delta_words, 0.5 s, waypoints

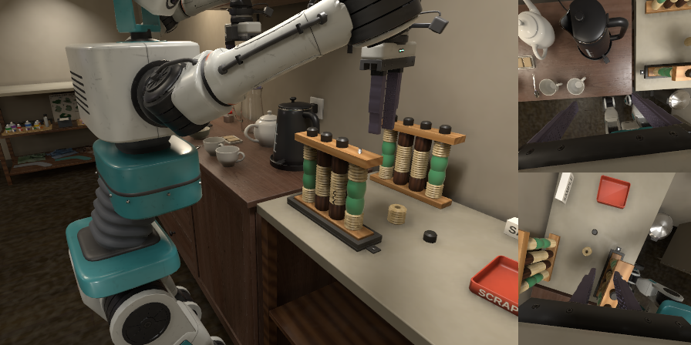R 257 183 716, 1 100 0, -75 0 -66, 43. L -48 129 1065, 0 100 0, 56 0 -83, 128. Base. Camera 443, -1 37 93, 100 2 0

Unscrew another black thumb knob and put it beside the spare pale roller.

R left 73 down 16 away 26 cw 21 L right 0 B500500500
